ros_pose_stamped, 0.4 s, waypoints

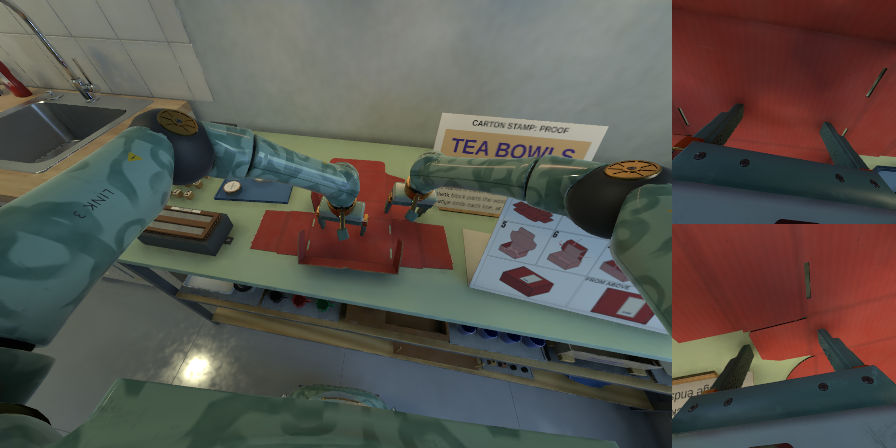R 636 -155 17, 27 4 -96, 1 100 5, 90. L 550 28 16, 18 -2 -98, 12 99 0, 107. Base. Head 6 52. Camera 149 8 541, 62 6 -78, 10 -100 0
right_pose: {position: {x: 0.6361, y: -0.1545, z: 0.0165}, orientation: {x: 0.007, y: 0.991, z: 0.023, w: 0.134}}
right_gripper: {position: 0.0903}
left_pose: {position: {x: 0.5504, y: 0.0285, z: 0.0162}, orientation: {x: 0.059, y: 0.994, z: -0.005, w: 0.091}}
left_gripper: {position: 0.1070}
base: {forward: 0.0000, left: 0.0000, turn_left: 0.000}
head: {pan: 0.100, tilt: 0.901}

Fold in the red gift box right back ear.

right_pose: {position: {x: 0.6393, y: -0.1431, z: 0.0146}, orientation: {x: 0.005, y: 0.990, z: 0.031, w: 0.134}}
right_gripper: {position: 0.0899}
left_pose: {position: {x: 0.5499, y: 0.0272, z: 0.0048}, orientation: {x: 0.059, y: 0.994, z: -0.006, w: 0.087}}
left_gripper: {position: 0.1078}
base: {forward: -0.0001, left: -0.0001, turn_left: 0.000}
head: {pan: 0.098, tilt: 0.901}
